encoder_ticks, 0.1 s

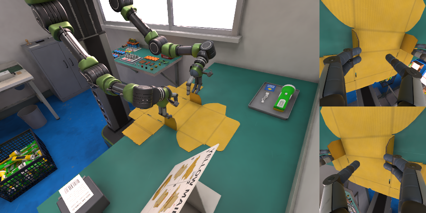R joints 1 40 58 64 -94 97, 697 -76 101, 0 41 -91, 0 -91 -41, 55, tips 0 -39 145, 12 33 146, -12 33 146. L joints 4 40 58 64 -96 96, 698 105 102, 1 -40 -92, 0 -92 40, 56, tips 0 39 146, 12 -34 146, -12 -34 146. Torso joints 586. Base. Camera 1082 -510 602, -57 53 -63, 74 66 -12
2060,2507,2706,2781,974,3149,55,0,-39,145,12,33,146,-12,33,146,2089,2509,2706,2779,950,3138,56,0,39,146,12,-34,146,-12,-34,146,586,0,0,2048

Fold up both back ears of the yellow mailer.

2060,2507,2695,2782,978,3141,67,0,-40,145,12,46,147,-12,46,147,2089,2509,2695,2780,953,3132,66,0,39,146,12,-45,147,-12,-43,147,585,0,0,2048
